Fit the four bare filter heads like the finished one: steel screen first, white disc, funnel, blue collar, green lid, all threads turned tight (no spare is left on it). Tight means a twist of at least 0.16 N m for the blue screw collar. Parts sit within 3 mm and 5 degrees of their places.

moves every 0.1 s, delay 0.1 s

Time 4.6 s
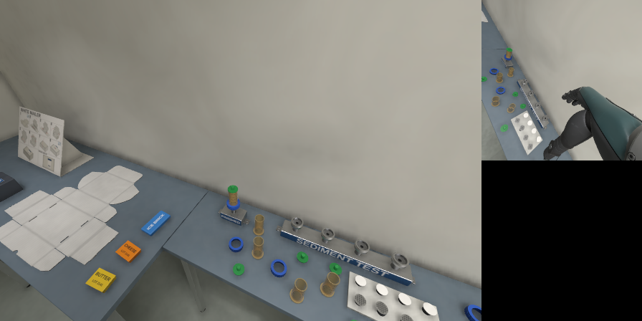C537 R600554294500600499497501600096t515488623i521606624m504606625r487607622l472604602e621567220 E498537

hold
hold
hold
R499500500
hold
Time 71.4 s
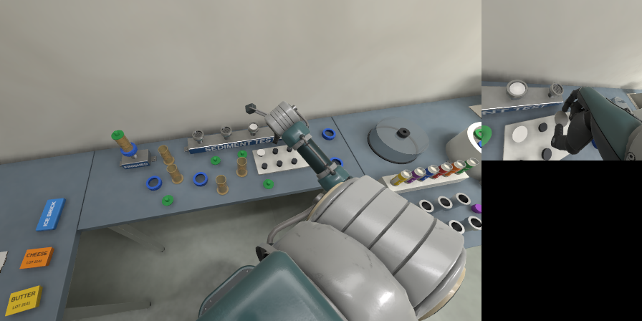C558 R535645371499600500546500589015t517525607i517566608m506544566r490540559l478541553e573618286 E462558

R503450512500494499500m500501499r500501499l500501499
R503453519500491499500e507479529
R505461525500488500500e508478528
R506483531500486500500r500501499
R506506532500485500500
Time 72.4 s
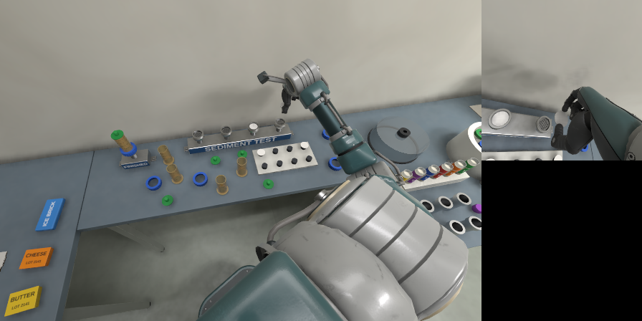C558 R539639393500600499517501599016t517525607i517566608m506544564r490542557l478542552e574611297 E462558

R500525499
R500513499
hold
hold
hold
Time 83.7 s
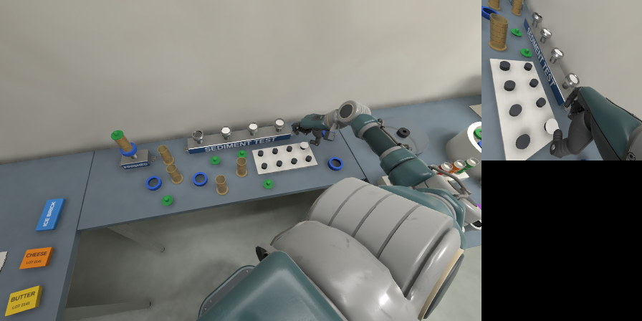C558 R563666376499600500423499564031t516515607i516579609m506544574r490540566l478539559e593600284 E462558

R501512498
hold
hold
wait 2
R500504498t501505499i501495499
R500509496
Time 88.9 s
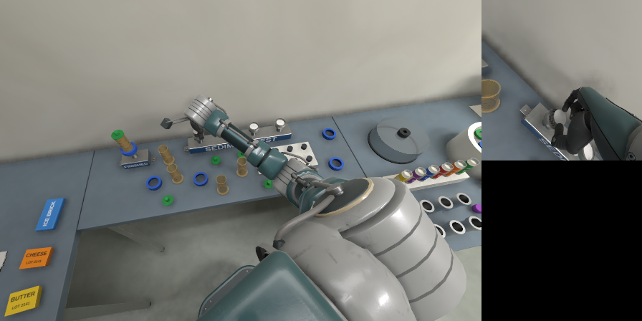C558 R460655379503600501465500594015t517525607i517566608m506545564r490542557l478541552e534620308 E462558

R500505498
R500503498
hold
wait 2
Rt499501499i500497499
R500499499500501500500t500499500i500499500
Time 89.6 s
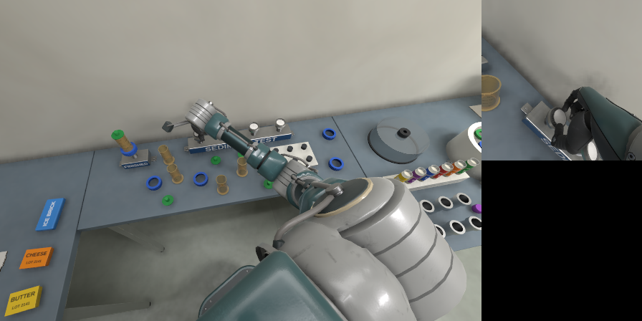C558 R460657379503600501465500594015t517525607i517566608m506545564r490542557l478541552e534621307 E462558

Ri500501500
Rt500498500i500502500
Rt500497500i500505500m500500501r500500501l500500501
Rt499492500i499509499m500499505r500499504l500499504
R500495498t499491501i499510500m500500506l500499503
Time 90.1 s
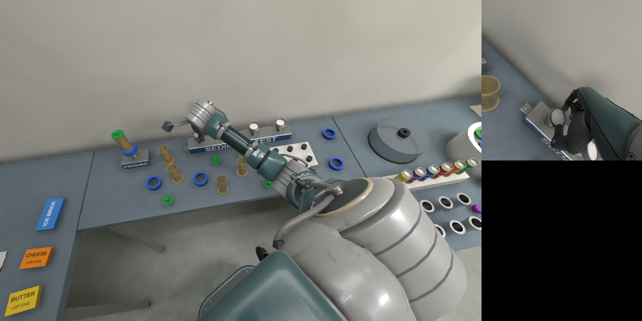C558 R460657379503600501466500594020t517522607i517570608m506545565r490542558l478541553e534621307 E462558

R500489498t499494501i499507500m500500506l500500503
R500480499m500499505r500500502l501500502
R500474499r500500502
R500477499500499500500r500500502l500500502
R500484499m500500501r500500502l500500502
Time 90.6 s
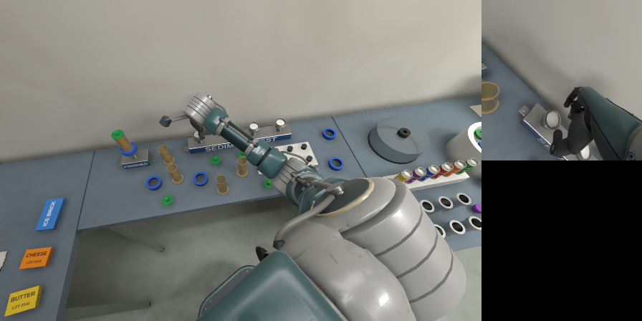C558 R460648379503600501466500594031t516515608i516578608m506543573r490541563l478540557e534619309 E462558

R500492499r500500502
Rr500500502
Rl501499501
Rr500499501
hold
Rt501498503i500503505m500500504
Rt502492512i501512514m499502521
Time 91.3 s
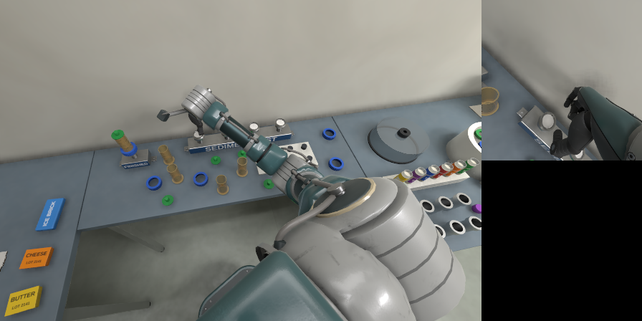C558 R460646379503600501465500594032t516514608i516580610m506543575r490540566l479539560e534618310 E462558

Rt500482515i502521515m498523542
Rt496477511i504521509m500555544
Rt498482504i506510503m501553527
Rt500492500i506503501m502538508
Rt501497500i504502500m501517500
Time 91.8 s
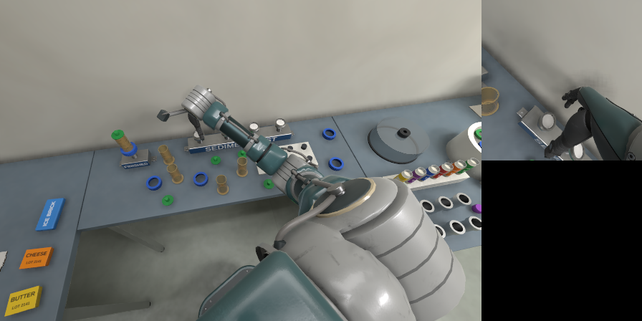C558 R460646379503600501465500594096t515489623i522604625m506599626r490540566l479539560e534618310 E462558

hold
R499498498t500503501i500497501m500498499
R493492495500501500500t500509501i500491501m500490499
R485487490500502501500t500514501i500486501m500489500
R472488483500504501500t500513500i500489499m500488500
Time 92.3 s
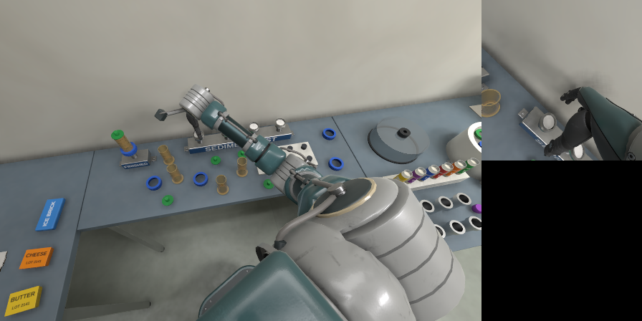C558 R457643377502600501466500594083t515498625i524595626m506597625r490540566l479539560e531618310 E462558

R462494477500506501500t500511500i500490499m500488500
R455500473500508501500t500504500i500499500m500496500
R455505473500508501500t500510500i500495501m500495500r500501498l500500498
R458509475500507501500t500501500i500499500m500500501r501500500l501500500e467498493
R464512478500505501500t500504500i500496500m500498500r501500500e477494500
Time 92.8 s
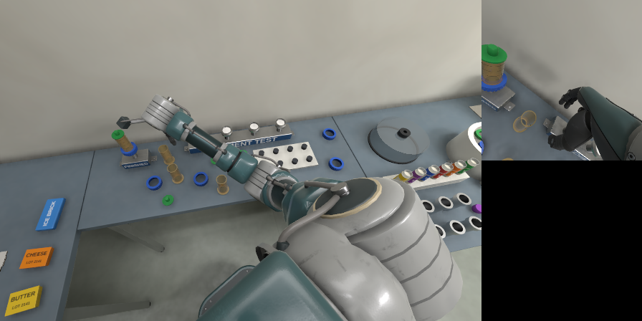C558 R436644365500600500478500598060t515511624i524586626m506586625r490541565l479539559e513620306 E462558

R475512485500503501500t500498500m500499500r500500501l500500501e488492506
R485512490500502500500i500499500e495493507
R494507495500501500500m500499500e499496505
hold
hold
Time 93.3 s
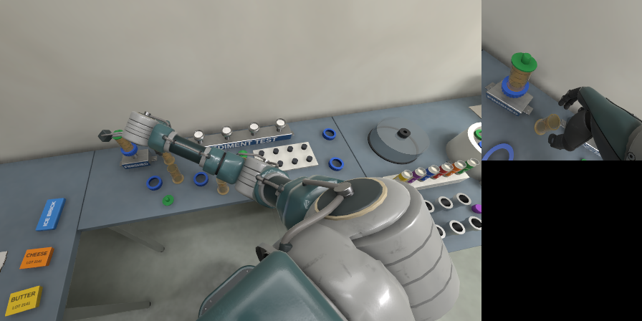C558 R428649361500600500482500598061t515509624i524585625m506585625r490540566l478539560e510617308 E462558

hold
hold
R499507499t500503500i500497500m500497500
R499515500t500505500i500495500m500495500
R499519499i500495500m500495500
R500517499t500504500i500495500m500495500
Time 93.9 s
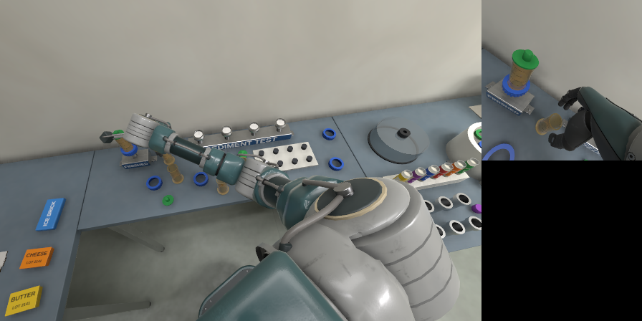C558 R428653361500600500482500598054t516512624i524581625m506581625r490540566l478539560e510618307 E462558

R500513499t499504500i500495500m500495500
R500508499t499504500i500495500m500495500
R500503499t500504500i500495500m500495500
Rt500504500i500495500m500495500
Rt500504500i500495500m500495500
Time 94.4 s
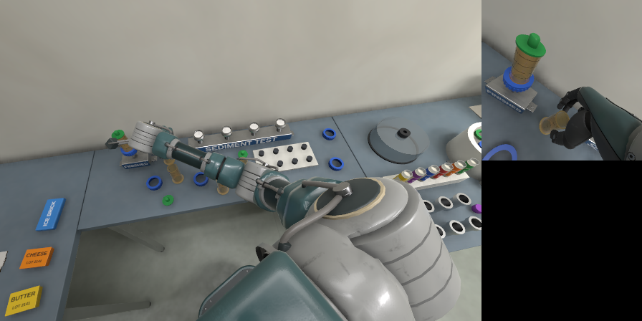C558 R428658361500600500482500598040t515518624i524573625m506573625r490540566l478539560e510619306 E462558

Rt500504500i500495500m500495500
Rt500505500i500495500m500495500
Rt500505500i500495500m500495500
Rt500499500i500495500m500500499
Rt500504499i500498499m500498499
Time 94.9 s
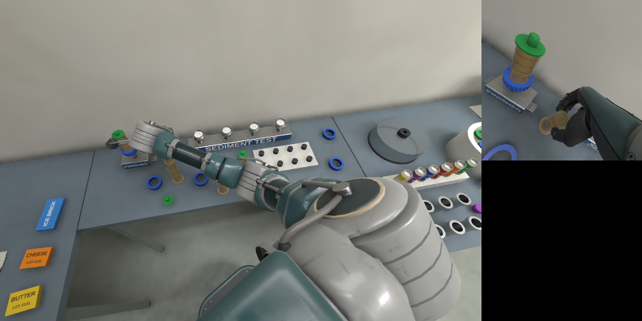C558 R428658361500600500482500598031t515522625i524566626m506568626r490540566l478539560e510619306 E462558

R500495499t501512498i499496499m500495498r500500499l500500499
R500489499t501516497i499496499m500493498r500500497l501500497
R502478500t501514497i499495499
R507470502500502500500i499493498m500492498r500500497l501501497
R517464508500505500500r500500497
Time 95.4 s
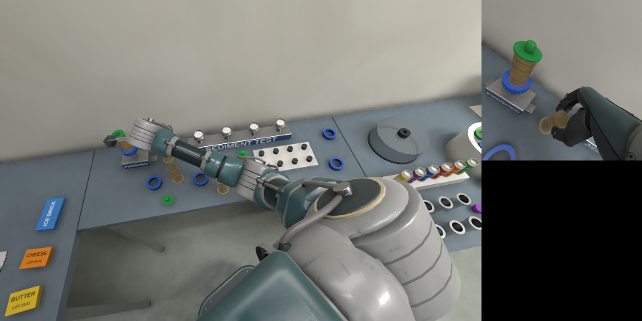C558 R429652362500600500482500598029t515523624i524566626m506568625r490540563l479539557e510618308 E462558

R525463513500508500500l500500498e510492514
R532465517500510500500t501514497r500500497l500500498e512491515
R535469519500511500500t501515497m500492497l500500498e513492513
R537474520500512499500t501516496i499493498r500501497l500501498e513493511
R538477521500513499500t501517496i499492498m500491497l500501498e514493511
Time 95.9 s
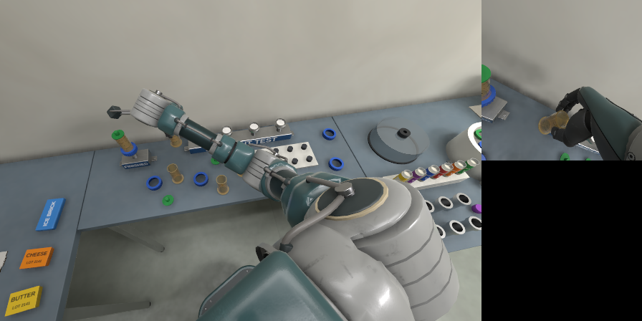C558 R444635370499600500498500600028t515523624i524566625m506567626r490540559l479540553e517614314 E462558

R536482519500512500500l500501498
R533487517500510500500r499501498
R525495513500506499500
R515500508500503500500
R507502503500502500500r500502499
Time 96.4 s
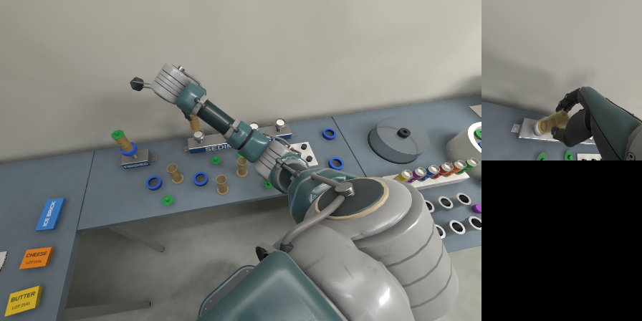C558 R460628379500600500515500599028t515523624i524565625m506567626r490542556l478541551e523612317 E462558

hold
hold
hold
hold
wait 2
R497503497500500499500
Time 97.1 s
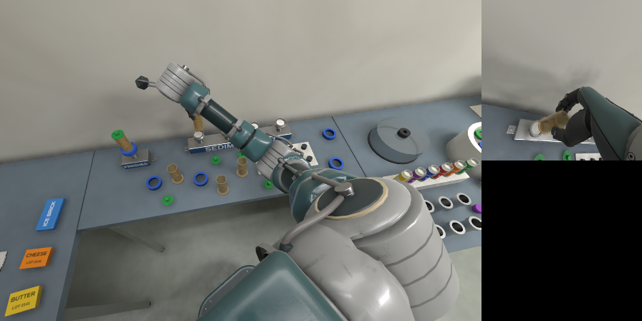C558 R461629380500600500517500599028t515523624i524565625m506567626r490543556l478541551e523613317 E462558

R495508496
R494512495501500499500
R495513496501500499500
R497512497
R499510498
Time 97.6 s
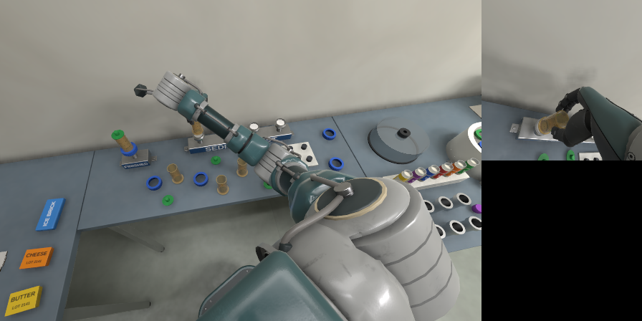C558 R459634379501600501517499599028t515523624i524565625m506567626r490543556l478541551e522614315 E462558

R500507498
R500505498
R500504499
R500503499
hold
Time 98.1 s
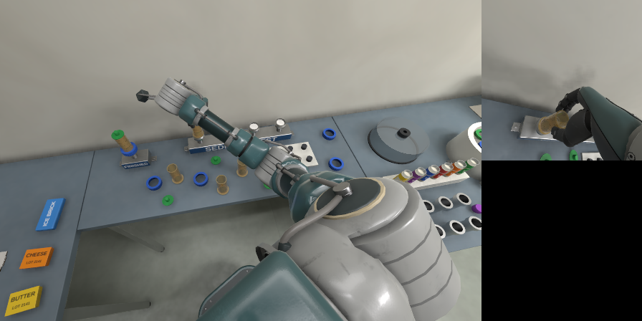C558 R459638379501600501516499599028t515523624i524565625m506567626r490543556l478541551e523615314 E462558

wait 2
Rt500508498i499496499m500495498
R500500499500501500500t500501500i500500501m500499500
Rt500499500i500501500m500501500
R500499498t500499500i500502500m500502500
Rt500499500i500502499m500503500
R500498498t500498500i500503500m500503500
